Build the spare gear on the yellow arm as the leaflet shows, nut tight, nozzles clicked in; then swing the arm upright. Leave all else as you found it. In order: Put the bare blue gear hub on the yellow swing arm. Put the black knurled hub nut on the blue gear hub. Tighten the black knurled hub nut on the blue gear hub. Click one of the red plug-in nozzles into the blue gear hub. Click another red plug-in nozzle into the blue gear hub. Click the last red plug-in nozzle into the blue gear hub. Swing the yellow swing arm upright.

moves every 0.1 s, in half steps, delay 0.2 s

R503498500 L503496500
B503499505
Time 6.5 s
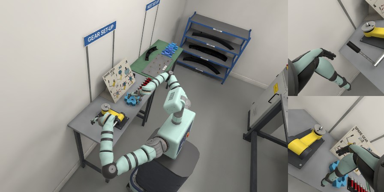C544 R518777516500600500417500556081t513490603i518589604m503590605e591728556 L459764432500600500584500445080t513510603i518411604m503411605e491742348

B512496518
R500498503 B524493535
B533491549
B539490559
B543489563
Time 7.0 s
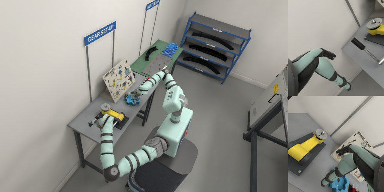C544 R507776515500600500413500549081t513490603i518589604m503590605e580728560 L455763426500600500587501452080t513510603i518411604m503411605e492742347

B541489561
B536490554
B528492542
B517495526
hold
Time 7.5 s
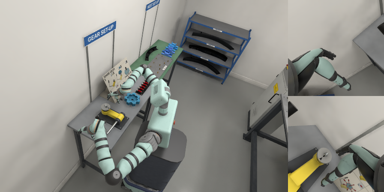C544 R474777509500600500404500529081t513490603i518589604m503590605e536728568 L442764411500600500596500472080t513510603i518411604m503411605e497742340

hold
hold
hold
hold
hold
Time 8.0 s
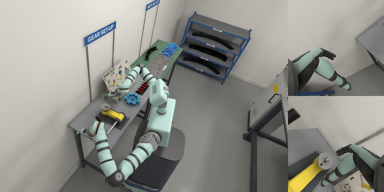C544 R471776506500600500403500526081t513490603i518589604m503590605e526728568 L443764407500600500597500475080t513510603i518411604m503411605e499741339

hold
hold
R512496514500504500500t500501500i500499500m500499500 L502494487
R522500532500508497500t500506501i500494501m500493500 L496494475
R536504560499514494500t500511501i500489501m500488500 L493496471
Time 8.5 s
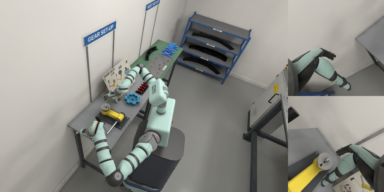C544 R471777508500600500404500527081t513490603i518589604m503589605e527728569 L441764407500600500597500475080t513510603i518411604m503411605e500741338

R548508585497522493500t500515501i500486501m500488500 L494498474
R558510602496526492500t500513500i500488500m500488500 L499498484
R564514608496528492500t500502500i500501500m500499500
R564520611497528491500t500513500i500492500m500494500
R564526611497528491500t500503500i500498500m500498500
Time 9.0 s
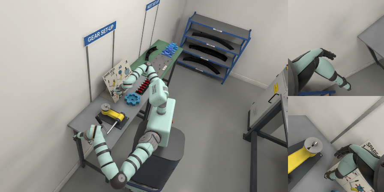C544 R482779528505600497410506543055t513506605i518573606m503574605e543728579 L440764401500600500597500475080t513510603i518411604m503411605e503740336

R564530608496528492500t500504500m500495500
R563536605496528492500t500504500i500498500
R560542603496526492500t501522496i500486498m500492499
R558546599496526492500t500499500i500499500m500498500
R547556579496522495500i500502500
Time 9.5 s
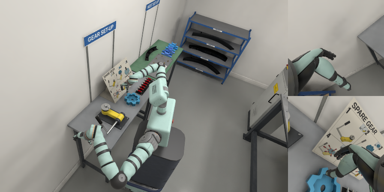C544 R499789558511599490425515565045t513513605i518569606m503570605e573728586 L440764401500600500597500475080t513510603i518411604m503411605e503740336

R534566556498514496500
R518556530498508499500
R506538509
R503518500
hold
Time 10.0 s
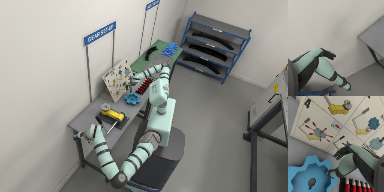C544 R508805574513598484436520574045t513511605i518568605m503568605e584728585 L440764401500600500597500475080t513510603i518411604m503411605e503740336

hold
hold
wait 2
R502496501
R503494500 L503496500
hold
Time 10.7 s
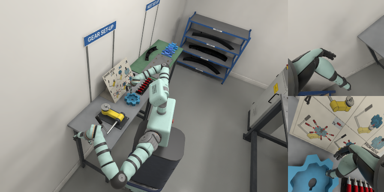C544 R508806574513598485436520574046t513510605i518568605m503568605e584729585 L440764401500600500597500475080t513510603i518411604m503411605e503740336

L504496498
hold
hold
R500510500
R497524500501500498500
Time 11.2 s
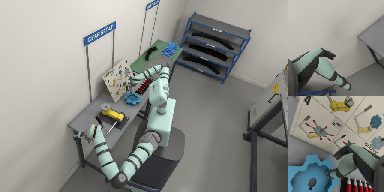C544 R508806574513598485436520574046t513510605i518568605m503568605e584728585 L440764401500600500597500475080t513510603i518411604m503411605e503740336

R497536500
R497544500
R500538500
R501526498
R501512498
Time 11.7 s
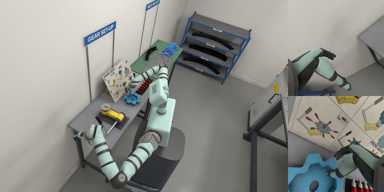C544 R507815574514598485436520574046t513510605i518568605m503568605e579733587 L440764401500600500597500475080t513510603i518411604m503411605e503740336

R503502500
hold
hold
Rt500503500i500497500m500497500
Rt500505500i500495500m500495500
Ri500495500m500495500
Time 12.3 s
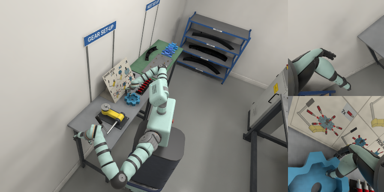C544 R507818574513598485436520574046t513510605i518568605m503568605e578734587 L440764401500600500597500475080t513510603i518411604m503411605e503740336

Rt500505500i500494500m500495500
Rt500505500i500494500m500495500
Ri500494500m500495500
Rt500505500i500494500m500495500
Rt500505500i500499500m500495500
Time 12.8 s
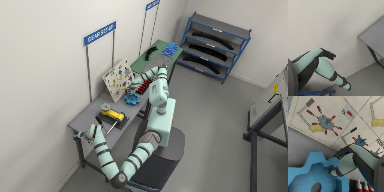C544 R507818574513598485436520574030t513518605i518560606m504560605e578734587 L440764401500600500597500475080t513510603i518411604m503411605e503740336

Rt500506500m500494500
Rt500501500i500499500m500499500
Rt501510497i500490498m500496498
Rt502520493i499484495m500492496
R501494498t503527489i499481493m500490495
R501484498
